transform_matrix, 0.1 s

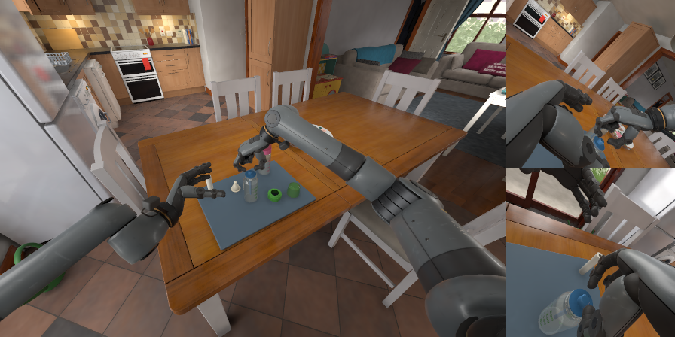R 631 -63 154, 0 1 -100, 17 98 1, 14, tips 17 25 107, 26 66 109, 6 44 67, -13 41 59. L 520 54 221, 36 -92 -14, -93 -36 0, 96, tips 17 13 122, 29 -106 123, 6 -107 125, -18 -107 121. Base. Head -7 40. Camera 135 -11 579, 76 -10 -64, -13 -99 0
right matrix: -0.985 0.175 0.000 0.631 0.175 0.985 0.006 -0.063 0.001 0.006 -1.000 0.154; gripper: 0.014; thumb: 0.017 0.025 0.107; index: 0.026 0.066 0.109; middle: 0.006 0.044 0.067; ring: -0.013 0.041 0.059
left matrix: 0.045 -0.933 0.356 0.520 -0.128 -0.359 -0.924 0.054 0.991 -0.004 -0.136 0.221; gripper: 0.096; thumb: 0.017 0.013 0.122; index: 0.029 -0.106 0.123; middle: 0.006 -0.107 0.125; ring: -0.018 -0.107 0.121
base: 0.000 0.000 0.000
head: -0.127 0.698

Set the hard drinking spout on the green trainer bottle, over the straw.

right matrix: -0.991 0.132 0.000 0.642 0.132 0.991 0.006 -0.050 0.001 0.006 -1.000 0.156; gripper: 0.018; thumb: 0.018 0.023 0.107; index: 0.026 0.070 0.109; middle: 0.006 0.044 0.073; ring: -0.013 0.040 0.065
left matrix: 0.045 -0.933 0.356 0.520 -0.128 -0.359 -0.925 0.054 0.991 -0.004 -0.135 0.222
